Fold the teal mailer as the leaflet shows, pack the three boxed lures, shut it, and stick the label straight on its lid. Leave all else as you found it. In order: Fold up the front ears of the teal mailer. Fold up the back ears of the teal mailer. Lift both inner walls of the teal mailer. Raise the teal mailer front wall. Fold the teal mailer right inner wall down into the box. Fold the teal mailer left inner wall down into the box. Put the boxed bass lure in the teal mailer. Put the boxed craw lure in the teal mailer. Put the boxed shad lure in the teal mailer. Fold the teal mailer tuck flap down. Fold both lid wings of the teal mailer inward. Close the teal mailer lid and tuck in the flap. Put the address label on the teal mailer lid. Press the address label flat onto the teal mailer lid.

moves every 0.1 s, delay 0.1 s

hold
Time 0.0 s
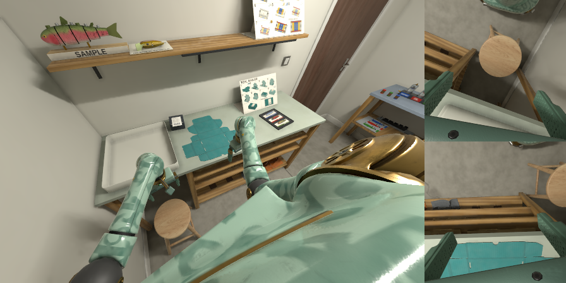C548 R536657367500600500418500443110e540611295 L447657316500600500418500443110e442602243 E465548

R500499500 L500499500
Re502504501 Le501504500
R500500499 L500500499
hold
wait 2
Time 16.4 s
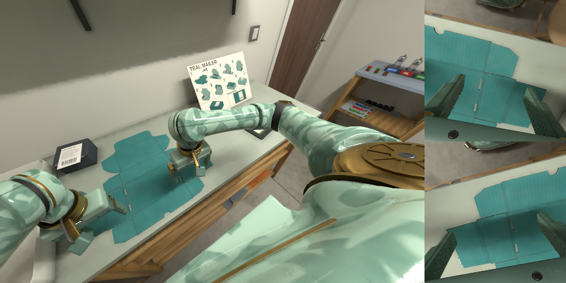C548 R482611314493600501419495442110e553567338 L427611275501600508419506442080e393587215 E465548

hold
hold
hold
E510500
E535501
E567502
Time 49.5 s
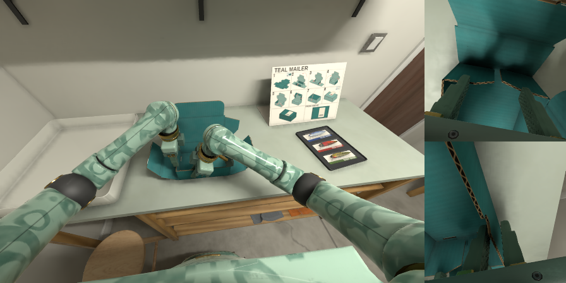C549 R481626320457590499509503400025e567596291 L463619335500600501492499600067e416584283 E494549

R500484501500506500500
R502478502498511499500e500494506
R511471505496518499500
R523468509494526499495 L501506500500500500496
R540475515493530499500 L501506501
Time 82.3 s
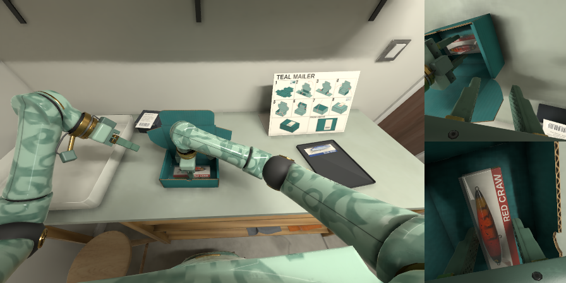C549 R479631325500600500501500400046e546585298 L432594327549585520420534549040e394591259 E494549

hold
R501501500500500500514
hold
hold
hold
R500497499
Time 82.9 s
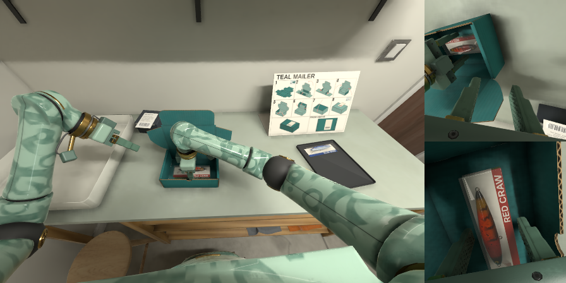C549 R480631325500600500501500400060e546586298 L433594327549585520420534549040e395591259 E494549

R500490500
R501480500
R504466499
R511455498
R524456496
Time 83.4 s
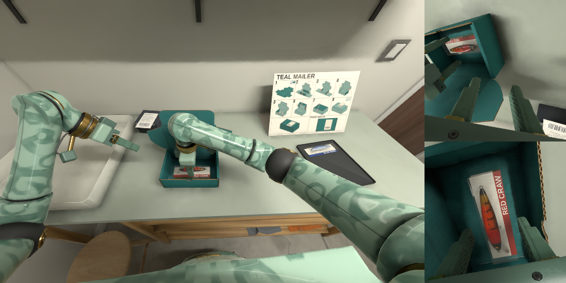C549 R482617324500600501501501400060e549578304 L433594327549585520420534549040e395591259 E494549

R539464495e539479515
R551477495499499500500e549487508
R557488497499498500500e555492501
R560495501499498499500e555497494
R561499506499497499503e553500487
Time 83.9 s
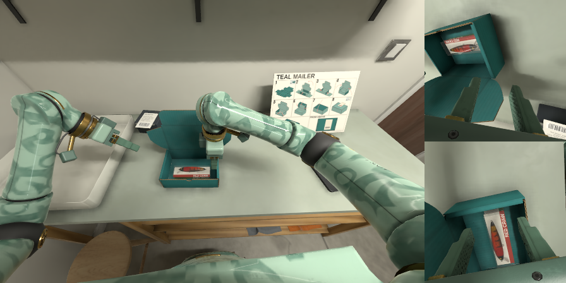C549 R508606323499600501503501400060e575572307 L432594327549585520420534549040e394591259 E494549

R561501511499497499500e550502483
R560501514499497499500e546502480
R560502515500497499500e542502478
R560501516500497500500e539501476
R560501516500498500500e534501476
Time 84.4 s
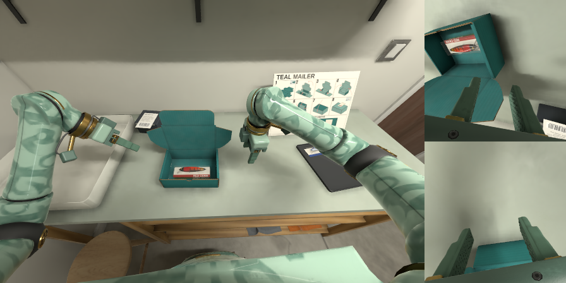C549 R540607331499600500509500400063e600574296 L432594327549585520420534549040e395591259 E494549

R560501516500498499500e529500477
R560502516500497499500e525500478
R560501516500497499500e521500479
R559501516500497499500e517500482
R559501516e514500485
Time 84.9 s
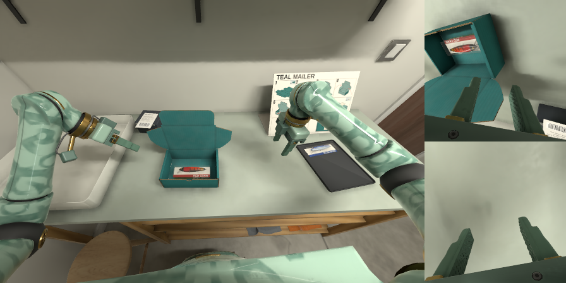C549 R572607340500600500514500401063e613574284 L432594327549585520420534549040e395591259 E494549

R559502516500498499500e510501488
R559503516500497500500e505503491
R558508516501497500500
R555514515501497499500
R552520515
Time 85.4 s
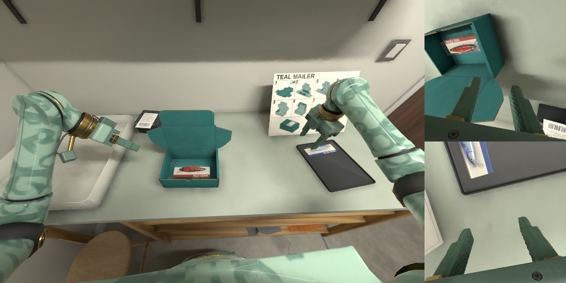C549 R604611349499600500519500402063e615576280 L432594327549585520420534549040e394591259 E494549

R548523514500498499500
R537519510500498499500
R523512506501498499500
R511505504
hold
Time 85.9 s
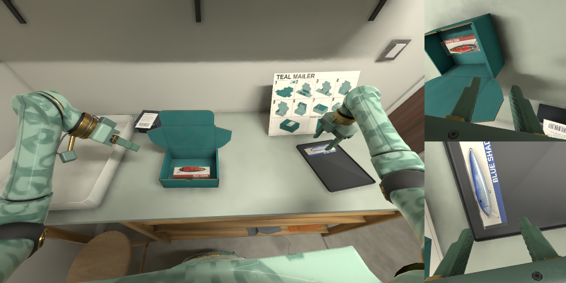C549 R621619354499600500523500403063e611577283 L432594327549585520420534549040e394591259 E494549

hold
R499500500
R500501500500500500492
R505504501
R510508503
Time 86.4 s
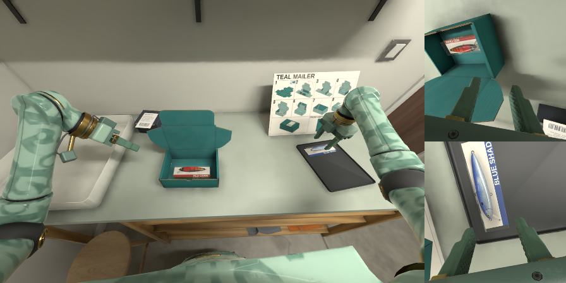C549 R622620354500600500523500403055e611577283 L432594327549585520420534549040e395591259 E494549

R517513505
R522516506
R520520505
R515523504
R508521503501501499500
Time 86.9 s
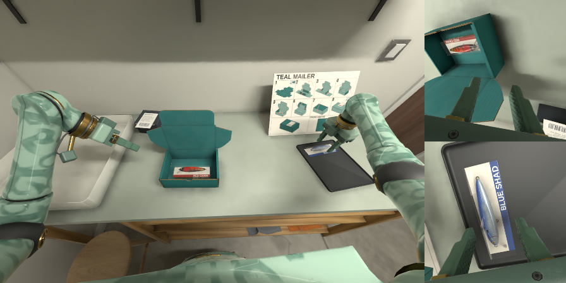C549 R631630357499600500523500403055e608574288 L432594327548585520420534549040e394591259 E494549

R503516501
R500508500
R500503500
R500500500
R500499500500500500488
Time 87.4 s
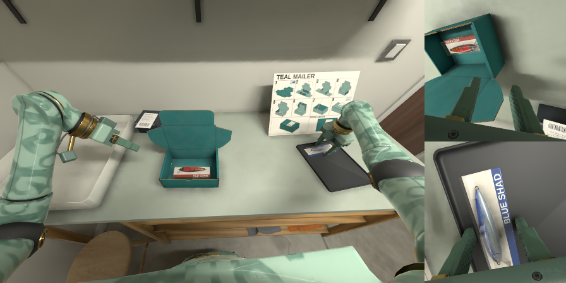C549 R632634357500600500522500402055e607575289 L432594327549585520420534549040e394591259 E494549

hold
hold
hold
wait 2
R498489499
R495478498
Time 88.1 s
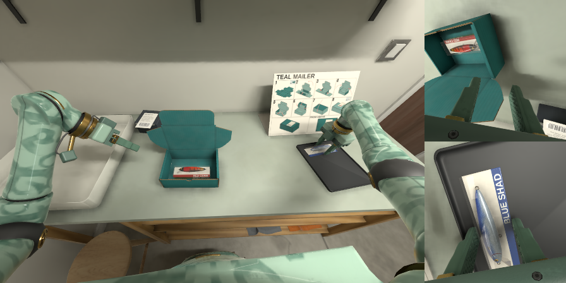C549 R632633357500600500522500402046e608575288 L432594327549585520420534549040e394591259 E494549

R484465496
R473457492
R462457488
R456463486
R462473489
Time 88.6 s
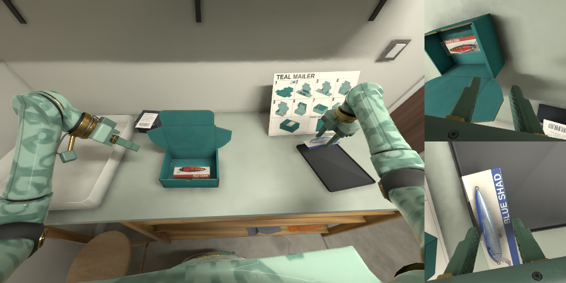C549 R616612353501600501522501402046e612577282 L432594327549585520420534549040e394591259 E494549

R474483492e511488497
R487491496e509489498
hold
hold
hold
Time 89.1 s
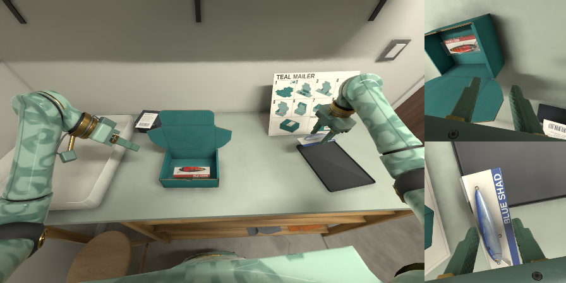C549 R609608351500600500522500402046e615573281 L432594327549585520420534549040e394591259 E494549

B499503498
B495511494
R499499498 B491523488
B487532483
R497497498 B486537480
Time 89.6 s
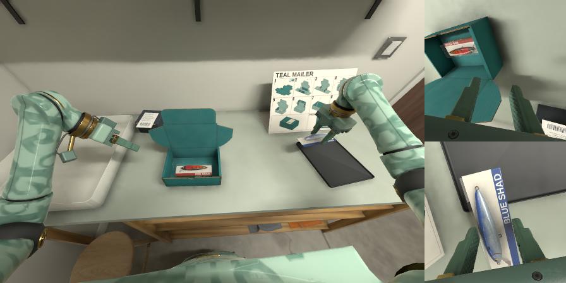C549 R609608350500600500522500402046e615573281 L432594327548585520420534549040e394591259 E494549

B486536481
B488531483
B491521488
B496510494
hold
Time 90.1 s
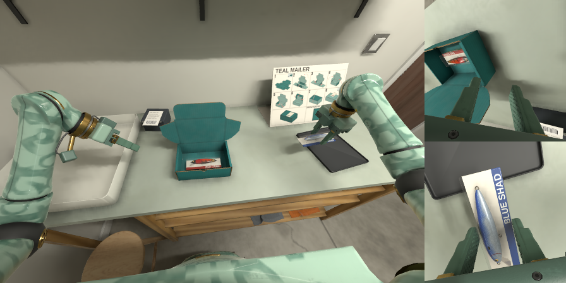C548 R609607351500600501522501402046e616573282 L433594327549585520420534549040e395591260 E494549

hold
hold
hold
R489499497
R478500496500501500500
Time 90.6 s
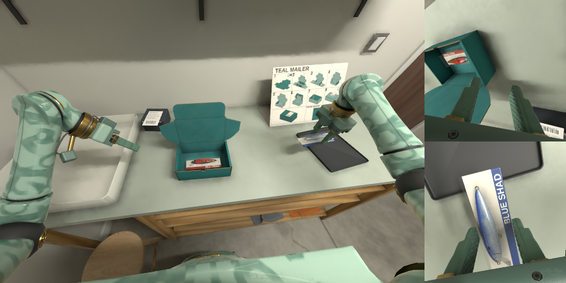C549 R606608350500600500522500402046e616573281 L432594327549585520420534549040e394591259 E494549

R462500493
R447498491500502500500
R439498489e491502509
R436499489500502501500e487503513
R435498489500502501500e484501517
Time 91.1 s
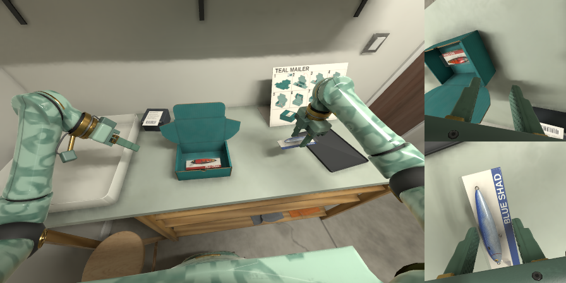C549 R580608345500600501519501402046e612574284 L432594327549585520420534549040e395591259 E494549

R435498489499502501500e480500520
R435497488499502501500e476500523
R435497488500502500500e472499524
R435498489500502500500e468498525
R435497489500502501500e464498524
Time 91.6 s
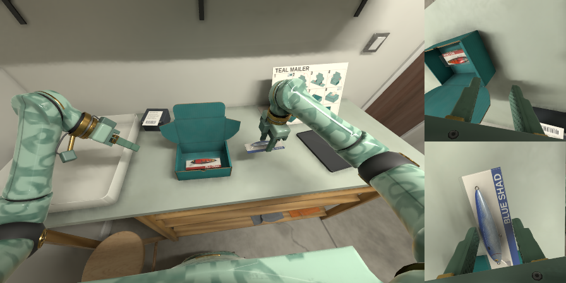C549 R545607339501600500515500401046e599573296 L432594327548585520420534549040e394591259 E494549

R435498489500502501500e459498523
R435498491500502501500e455498522
R435498493500502501500e450498519
R436499495e447499515
R439504497500502500500e446502508
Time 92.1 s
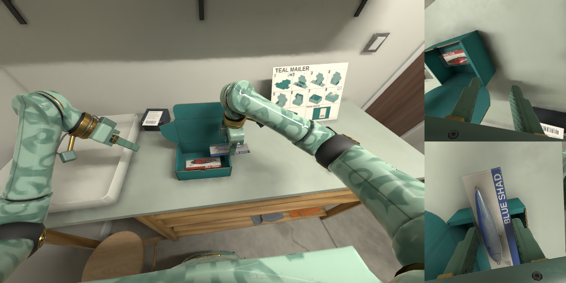C549 R510606335500600500511500401046e573572307 L433594327548585520420534549040e394591259 E494549

R445512498e448508501
R459527499501501501500
R475539500
R489537500
R497528500
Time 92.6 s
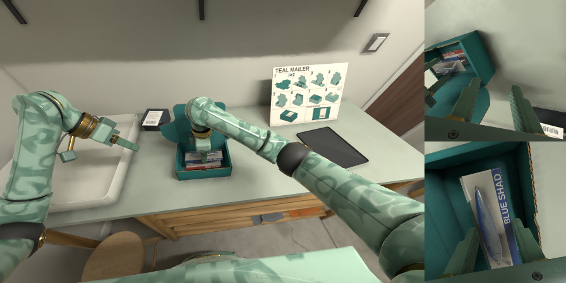C549 R491622334500600500509500400046e554581303 L433594327548585520420534549040e394591259 E494549

R500519500
R501513500
R501507500
hold
hold
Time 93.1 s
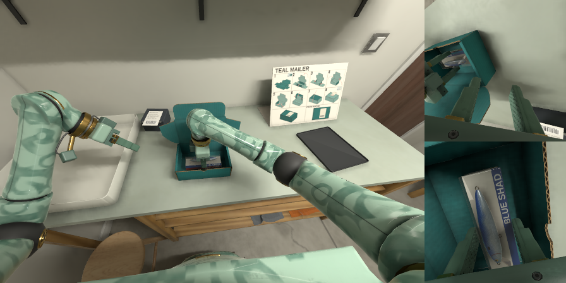C549 R491627334500600500509500400046e554584301 L432594327549585520420534549040e394591259 E494549

R500501500500500500514 L504497504504503496500
R500499500 L509493508509506492500
R501493500500500504500 L515488515515511486500
R502484499499500508500e511502499 L520483520520515481500e543520512
R507475498498500513500 L524481523523516478500e550517517
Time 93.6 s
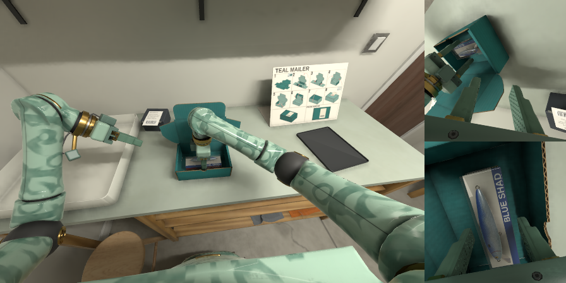C549 R491623334494600500509500400060e556585301 L438589333568568527436536568040e407598262 E494549

R514470498498500518480 L525480524524517477500e549509520
R526474497498500522500 L526480524525518477500e545501523
R537481497498500523500 L525480524525517477500
R542491498498500522500 L525480523524517478500e526488524
R541499499498500520500 L523481521523516479500e518482524
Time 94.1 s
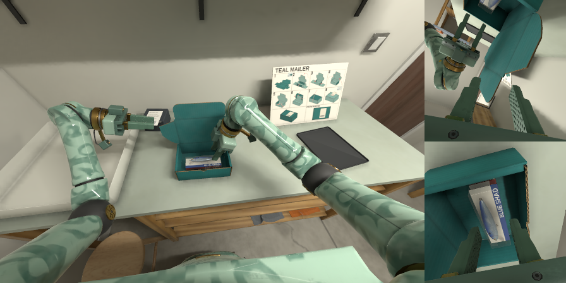C549 R506612333458591497509501400040e579591292 L451578346596520520477516596040e427597275 E494549

R532505499498500516500 L516486516518511484500
R521506499499500510500 L510490511512507489500
R509504499499500505500 L505495505
R502501500 L501498501502501499500
hold
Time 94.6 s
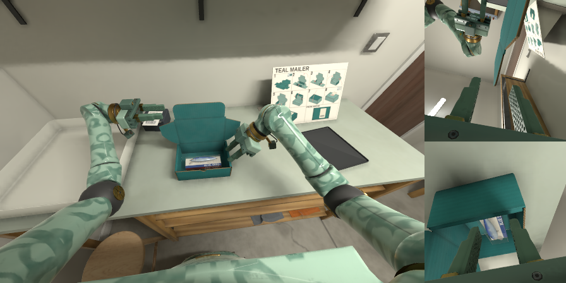C549 R516614333443582495509500400040e588596283 L457574351600500509491500600040e431591281 E494549

hold
R500503499 L512500501
R500506499 L525499502499500500490
R500509499e495506495 L529499502
R500510500 L525499502500500500489
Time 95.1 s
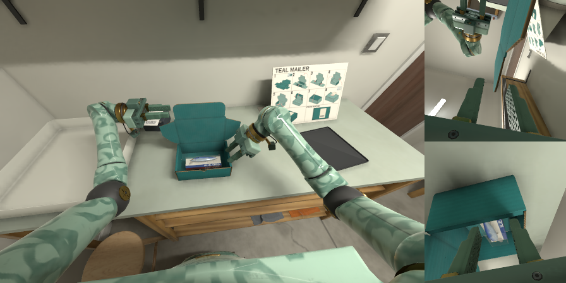C549 R516616333443582495509500400040e587597282 L465574352600500509491500600030e437592282 E494549

R500507499 L516500501
L507500500500500500480
L502500500
L501500499502500500500
L501502495510500501500
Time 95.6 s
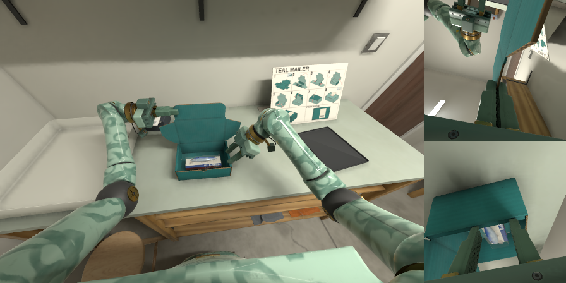C549 R516617333442582495509500400039e587598281 L469574352600500509491499600002e440592282 E494549

L501504490519500502500
L502506485530500503500e503513487
L502508481538501503500e501516484
L502510483541501504500e500514484
L501512487542500504500e501511487
